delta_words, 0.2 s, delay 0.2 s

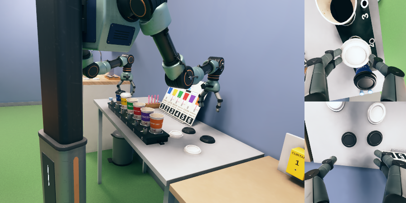R 334 276 1073, 0 100 0, -61 0 79, 91, tips 0 -55 145, 12 53 147, -12 53 146. L -166 305 1424, 0 100 0, -99 0 -12, 64, tips 0 42 145, 12 -40 147, -12 -40 147. Base. Camera 459, 2 24 97, 100 -7 0

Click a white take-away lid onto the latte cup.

R near 1 tipaway 0 open 1t500499500i500500500m500500500 L down 21 near 1 close 15t500492499i500506499m500507499 B500500500
